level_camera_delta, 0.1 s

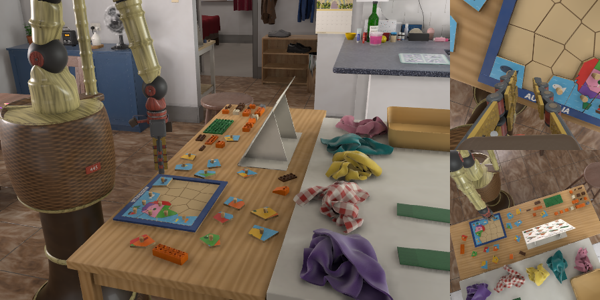R -240 638 1417, -1 100 -1, 15 -1 -99, 25. Base. Camera 725, -1 38 92, 100 3 0

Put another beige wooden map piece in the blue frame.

R525503566501507500500 B500500500
